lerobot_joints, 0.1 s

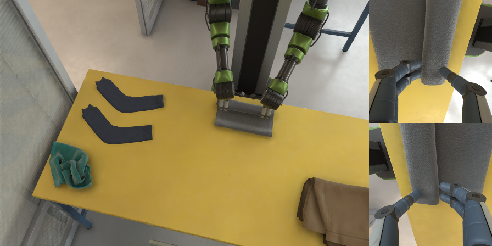R joints -16 11 61 12 -113 17, 411 -100 849, -4 0 -100, 100 0 -4, 34, tips 0 -26 145, 12 25 147, -12 25 146. L joints -17 11 61 12 -113 17, 411 98 849, -4 0 -100, -100 0 4, 33, tips 0 26 145, 12 -25 146, -12 -25 146. Torso joints 829. Base. Camera 1325 -36 2328, -45 -14 -88, -23 97 -3
{"right_j1.pos": -16.5, "right_j2.pos": 11.2, "right_j3.pos": 61.2, "right_j4.pos": 11.9, "right_j5.pos": -112.7, "right_j6.pos": 17.4, "right_grip.pos": 27, "right_thumb_x.pos": 0.0, "right_thumb_y.pos": -25.9, "right_thumb_z.pos": 145.3, "right_index_x.pos": 11.5, "right_index_y.pos": 25.0, "right_index_z.pos": 146.5, "right_middle_x.pos": -11.5, "right_middle_y.pos": 24.8, "right_middle_z.pos": 146.4, "left_j1.pos": -16.9, "left_j2.pos": 11.4, "left_j3.pos": 60.9, "left_j4.pos": 12.0, "left_j5.pos": -112.5, "left_j6.pos": 17.4, "left_grip.pos": 26, "left_thumb_x.pos": 0.0, "left_thumb_y.pos": 25.5, "left_thumb_z.pos": 145.1, "left_index_x.pos": 11.5, "left_index_y.pos": -24.5, "left_index_z.pos": 146.3, "left_middle_x.pos": -11.5, "left_middle_y.pos": -24.6, "left_middle_z.pos": 146.2, "t1.pos": 828.7, "forward.pos": 0.0, "left.pos": 0.0, "turn_left.pos": 0.0}

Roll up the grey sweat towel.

{"right_j1.pos": -17.2, "right_j2.pos": 7.5, "right_j3.pos": 67.6, "right_j4.pos": 11.9, "right_j5.pos": -112.9, "right_j6.pos": 18.4, "right_grip.pos": 26, "right_thumb_x.pos": 0.0, "right_thumb_y.pos": -25.9, "right_thumb_z.pos": 145.2, "right_index_x.pos": 11.5, "right_index_y.pos": 25.0, "right_index_z.pos": 146.4, "right_middle_x.pos": -11.5, "right_middle_y.pos": 24.8, "right_middle_z.pos": 146.3, "left_j1.pos": -17.6, "left_j2.pos": 7.8, "left_j3.pos": 67.2, "left_j4.pos": 11.8, "left_j5.pos": -112.7, "left_j6.pos": 18.6, "left_grip.pos": 26, "left_thumb_x.pos": 0.0, "left_thumb_y.pos": 25.8, "left_thumb_z.pos": 145.1, "left_index_x.pos": 11.5, "left_index_y.pos": -24.8, "left_index_z.pos": 146.4, "left_middle_x.pos": -11.5, "left_middle_y.pos": -24.5, "left_middle_z.pos": 146.2, "t1.pos": 828.8, "forward.pos": 0.0, "left.pos": 0.0, "turn_left.pos": 0.0}
